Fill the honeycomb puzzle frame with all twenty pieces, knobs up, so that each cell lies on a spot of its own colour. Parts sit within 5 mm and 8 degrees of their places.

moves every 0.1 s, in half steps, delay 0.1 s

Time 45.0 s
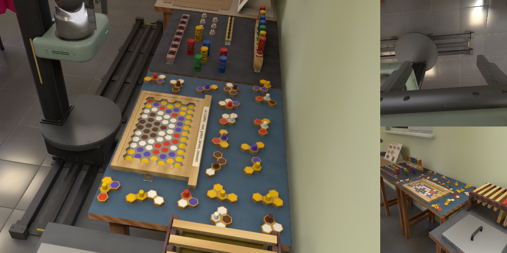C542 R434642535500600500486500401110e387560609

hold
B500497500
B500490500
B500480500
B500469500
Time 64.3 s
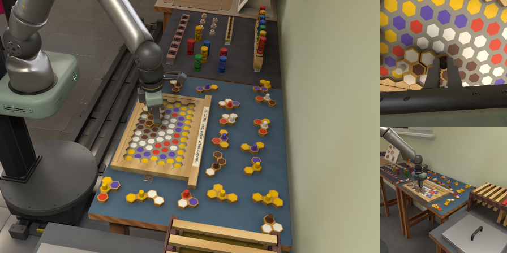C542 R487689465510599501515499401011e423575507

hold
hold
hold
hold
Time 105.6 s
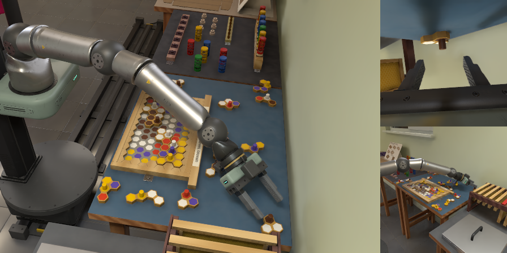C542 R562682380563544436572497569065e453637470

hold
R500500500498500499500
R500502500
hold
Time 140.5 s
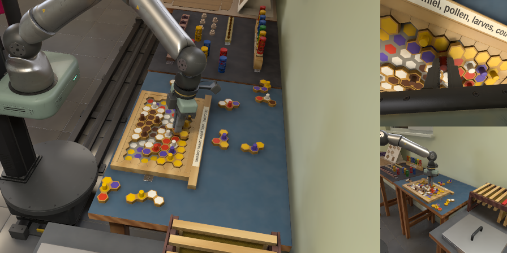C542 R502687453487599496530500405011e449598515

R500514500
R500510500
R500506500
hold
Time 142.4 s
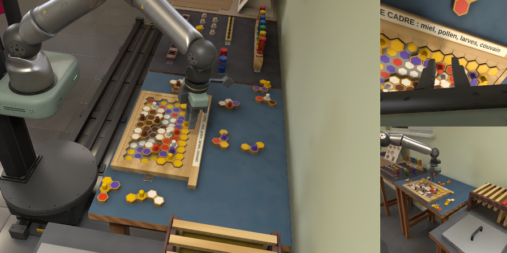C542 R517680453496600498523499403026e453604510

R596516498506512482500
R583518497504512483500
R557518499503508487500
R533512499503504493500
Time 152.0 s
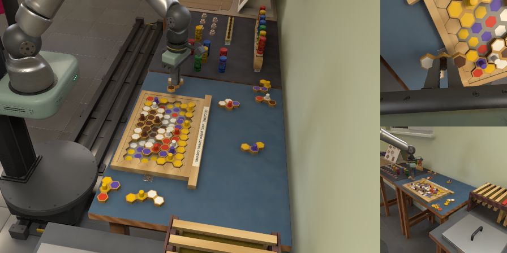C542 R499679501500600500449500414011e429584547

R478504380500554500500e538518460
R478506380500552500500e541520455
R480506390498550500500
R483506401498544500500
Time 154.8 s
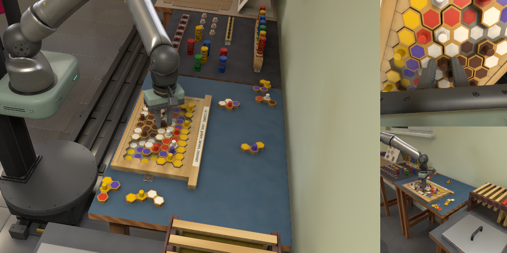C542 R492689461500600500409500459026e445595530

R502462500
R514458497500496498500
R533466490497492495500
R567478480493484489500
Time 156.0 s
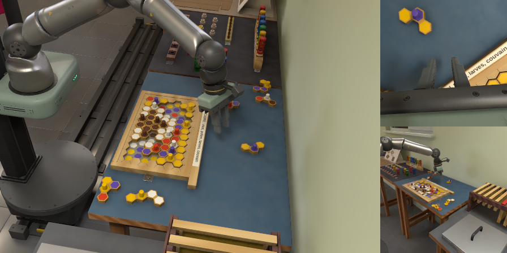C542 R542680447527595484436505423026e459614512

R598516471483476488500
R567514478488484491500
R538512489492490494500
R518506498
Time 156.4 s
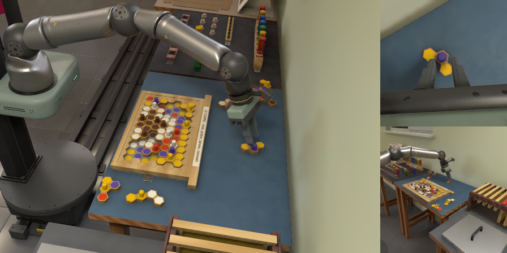C542 R560683442536591478449500414026e462627502

hold
hold
hold
R500514498
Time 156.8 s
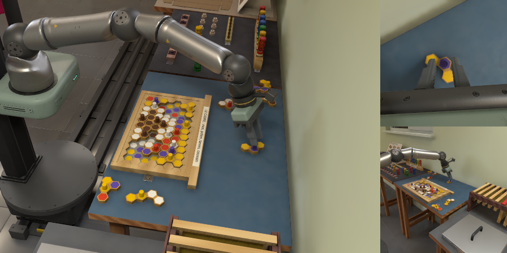C542 R562684442538590478450500414026e463627502

R501526498
R502528500
R500522500
R500514500
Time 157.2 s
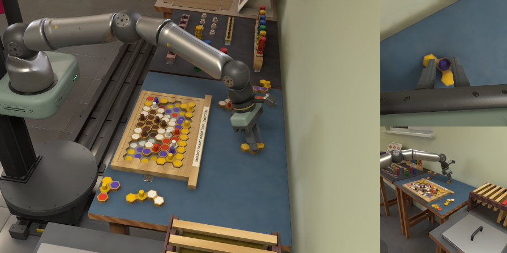C542 R562689441538590478450500414026e463629502

R500510500
hold
hold
R500500500500500500474
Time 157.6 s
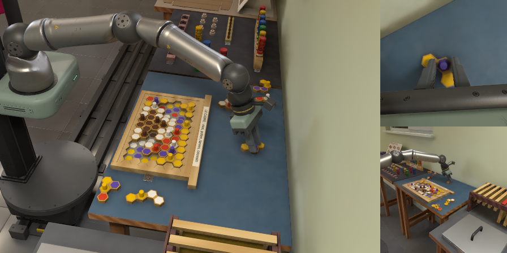C542 R562690441538590478450500414026e463630502

hold
hold
hold
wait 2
R500482500
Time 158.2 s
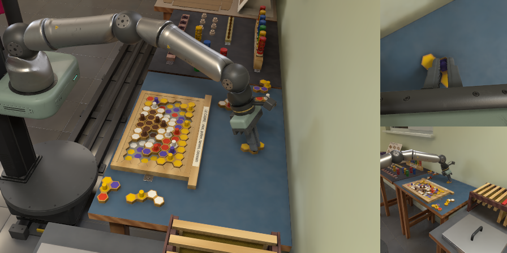C542 R562690441538590478450500414011e463630502

R499462502500502500500
R487452507500508500500
R475456514500518500500
R449466528500540500500e492452586
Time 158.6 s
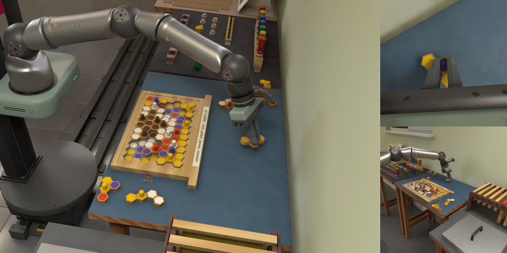C542 R560683442537590476446500416011e462626504

R421478541500558502500e489454618
R407488551499568502500
R403496550498572500500
R401500552498572500500
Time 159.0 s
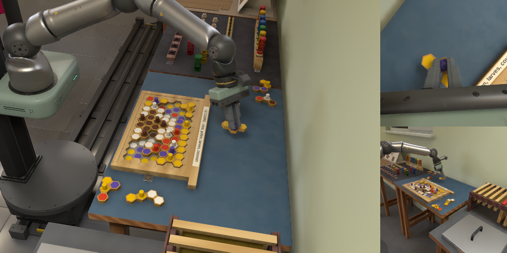C542 R543678451524590463415500447011e459616526

R400500554500572502500
R400504556500572502500e483518586
R402506556500570502500e483524578
R410506552500566502500e484522563
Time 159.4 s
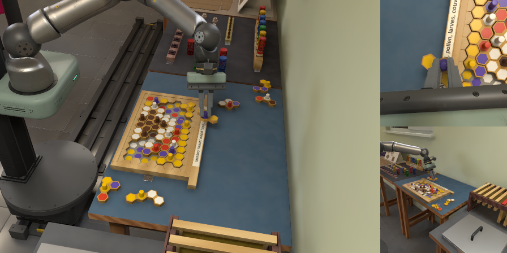C542 R518679465499590456400501505011e453617552

R420508545500558502500e487520550
R444508534500542502500
R470506519500524502500
R487504507
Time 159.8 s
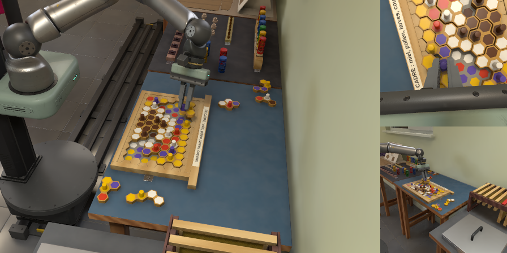C542 R505680472484590459407500536011e451619560

hold
hold
hold
R500510500
R500518500
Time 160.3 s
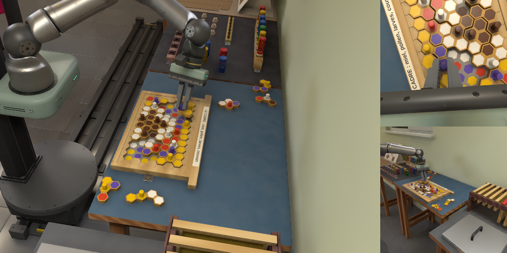C542 R505680472484590460407500537011e451620560

R500524500
R500524500
R500520500
R500516500
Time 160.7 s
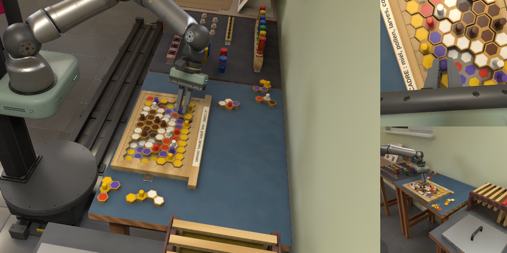C542 R505685472484590460407500537011e452621560

R500514500
R500510500
R500506500
hold
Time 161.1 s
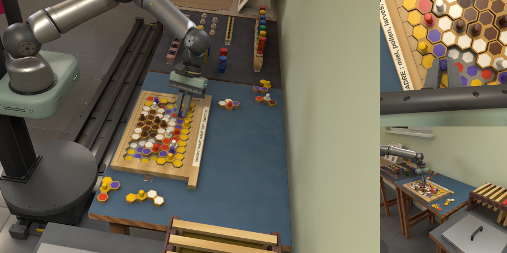C542 R505688472484590459407500537011e452623560

hold
hold
R500502500500500500515
hold
R500500500
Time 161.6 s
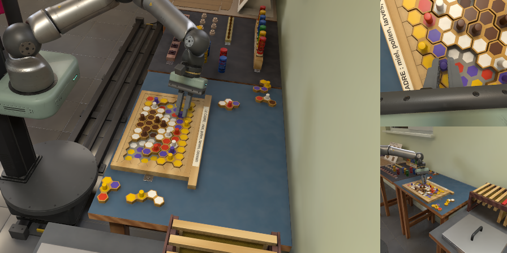C542 R505688472484590459407500537026e452623560

hold
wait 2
R500480500
R502462501
R512460507504500499500
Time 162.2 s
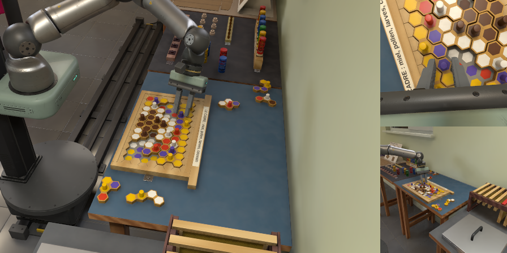C542 R505684472484590459407500537026e451621560

R530468515510500498500
R565480530519502492500e515492459
R595494545528502487500e527502440
R611506552532502486500
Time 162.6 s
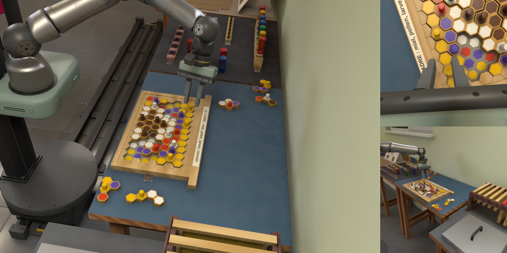C542 R516679477488594469407500537026e453618555

R613514553534502486500
R607520551532500486500
R595520545528500487500
R565518532520502491500
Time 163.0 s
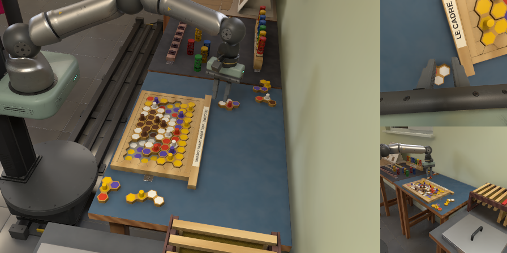C542 R541683490497600494408500538026e462624533

R537516518513502495500
R516508508
R505504503501500498500
hold
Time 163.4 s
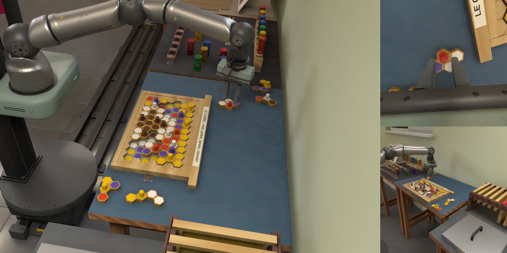C542 R546685492499600500408500539026e463627528

hold
R500512500
R500524500
R500528502
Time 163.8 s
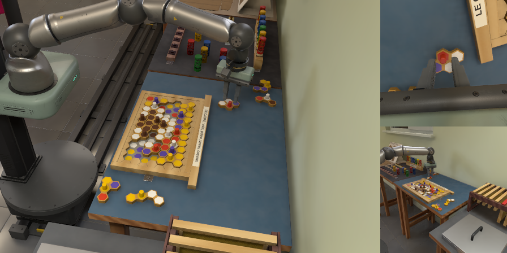C542 R546686493500600500408500539026e463627529

R500524500
R500516500
R500510498
R500504500
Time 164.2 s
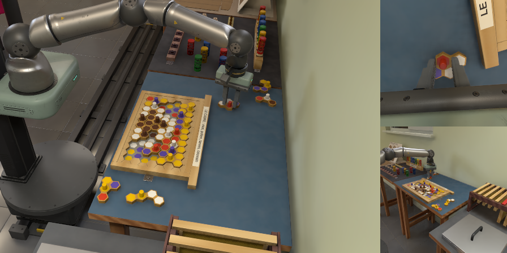C542 R546691493500600500408500539026e464629530

hold
R500500500500500500474
hold
hold
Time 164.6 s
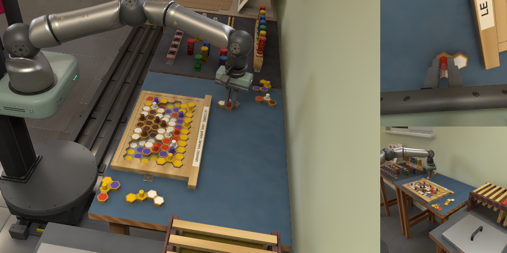C542 R546691493500600500408500539011e464629530

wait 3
R500480500e502500500
R500462500500498500500
R493456497500490500500
R482456494500478500500
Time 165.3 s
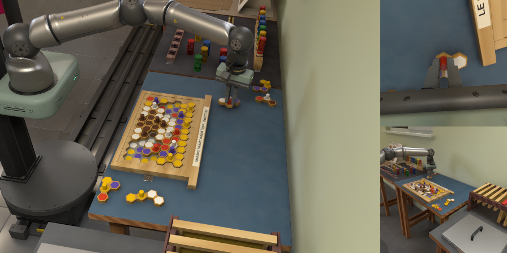C542 R546686493500600500407500537011e463627530

R462464488500456500500
R444478482500436500500
R436490480500426502500
R433496479500422502500e470450528
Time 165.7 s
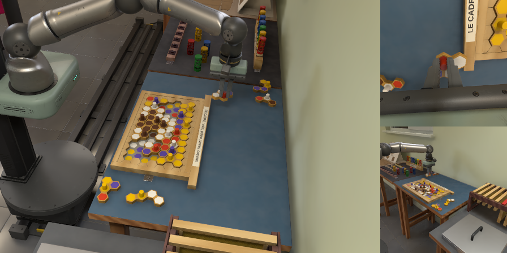C542 R538680490501600500400501507011e459618534

R433500479500420500500e469452524
R433498479498420500500e467448516
R433500479498420500500e466448506
R433500479500420502500e465448498
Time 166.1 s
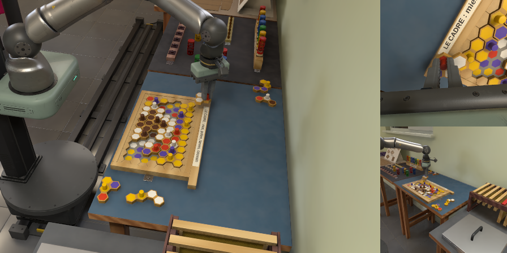C542 R524679485501600500414500449011e452606539

R433502479500420502500e465450492
R433504479500422500500e465450490
R438506480500428500500
R446506482500436500500
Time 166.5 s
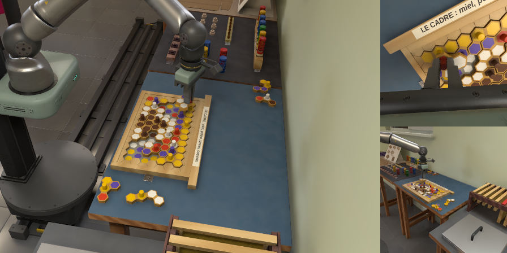C542 R509680480500600500458501409011e444595538

R464506488500456500500
R480504494498476500500
R493502497499488502500
R498500499
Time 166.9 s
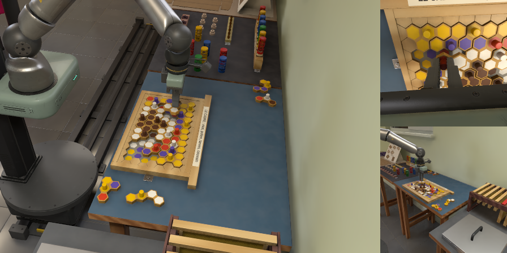C542 R500681477501600500492500400011e439588535

hold
hold
R500510500
R500518500
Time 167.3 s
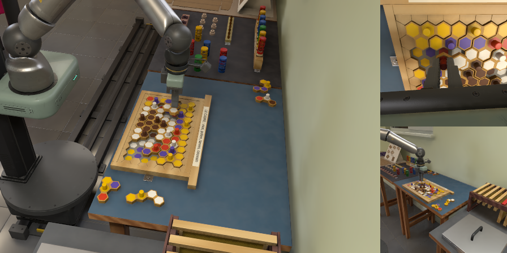C542 R500682477500600500494500400011e439589534

R500522500
R500522500
R500520500
R500516500
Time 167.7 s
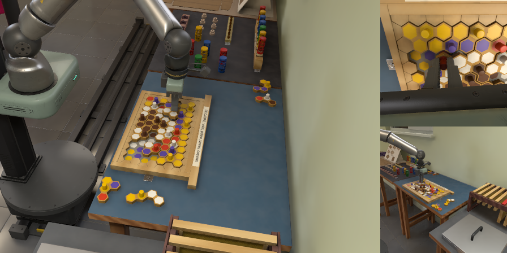C542 R500686477499600500494500400011e441590534

R500514500
R500512500e505508505
hold
hold
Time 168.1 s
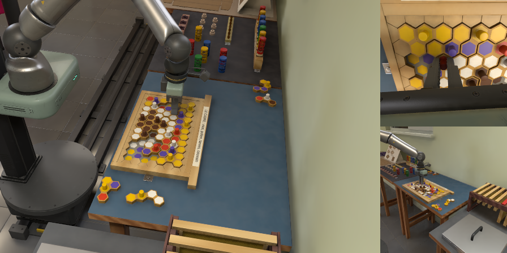C542 R500689477500600500494500400011e442591534

hold
R500502500500500500515
hold
hold
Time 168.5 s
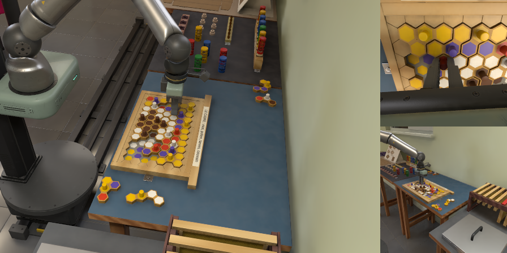C542 R500689477500600500494500400025e442592535

hold
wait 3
R500480500
R502462501
R512458507501500498500
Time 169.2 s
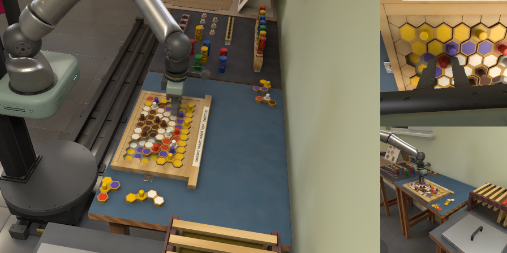C542 R500686477500600500494500400026e441591535

R528466516503498493500
R559476533503492487500
R590488549504490483500e514516509
R604496556504490481500e523526509
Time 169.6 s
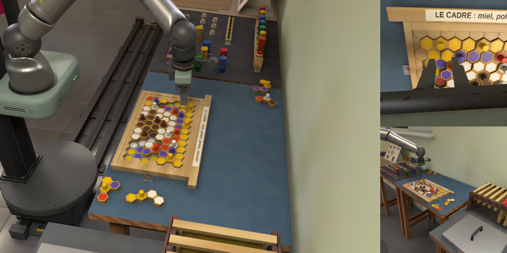C542 R510680483507600502498502400026e439589534

R606498559503488479500e522528505
R606498559503488479500e523528503
R608500559503490479500e527532502
R606500557503490477500e529536499
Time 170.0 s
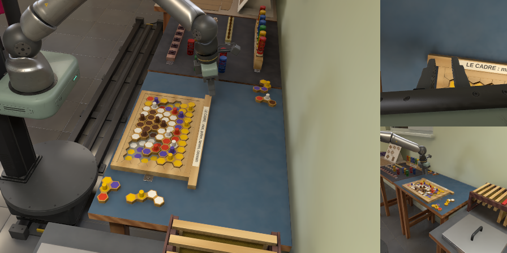C542 R533679496521598506507505400026e445595536

R606500559503488477500e529540499
R608500559501488477500
R608502557501490477500
R606504557500490475500
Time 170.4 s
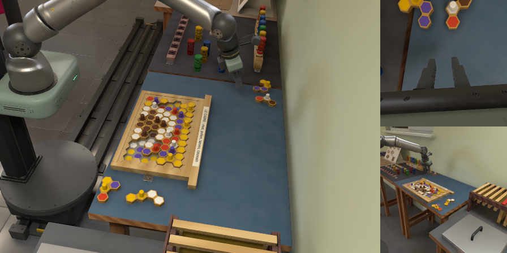C542 R559679511538592510517504402026e454608535

R606508557500490475500
R599512555501492477500
R589516547502492481500
R561514531501494485500
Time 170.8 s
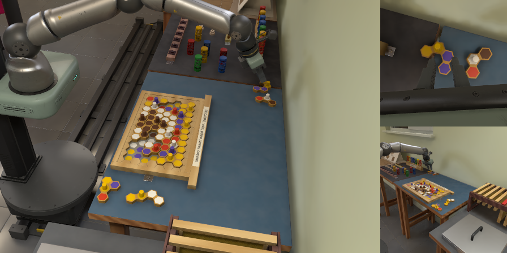C542 R578681522550586513523501403026e460619533

R534512515
R514504509
R506504501500500498500
hold
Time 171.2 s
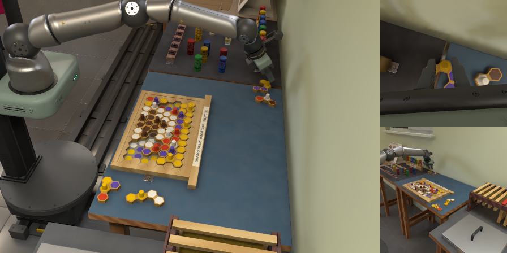C542 R585684525553583514525500403026e464630529

hold
R500512500
R500524498
R500528498
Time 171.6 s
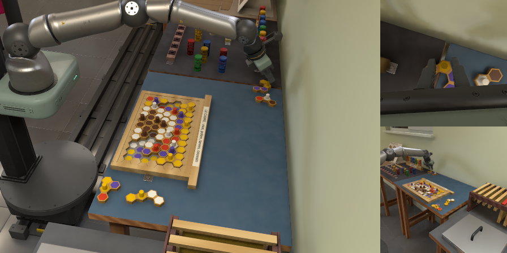C542 R585686525554583514525500403026e464630530

R500522500
R500516502
R500510500
hold
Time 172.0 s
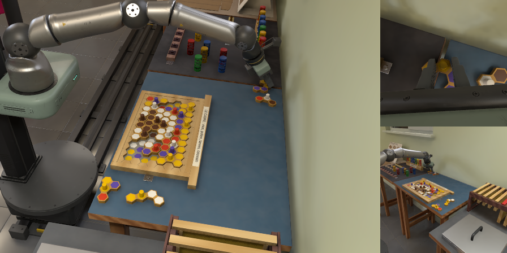C542 R585689525554583514525500403026e464631530

hold
R500500500500500500474
hold
hold
hold
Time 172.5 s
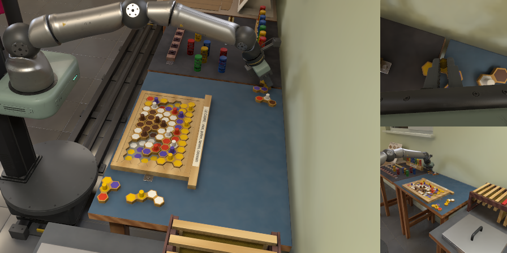C542 R585690525554583514525500403011e464631530

hold
hold
R500482500
R500462498
R489452490500504500500e490470511
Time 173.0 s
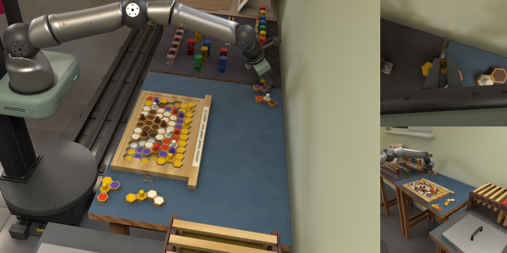C542 R585686525554583514525500403010e464630530

R476456477500510500500e481450525
R452464454500522500500
R430476428500532500500
R417488417500538500500
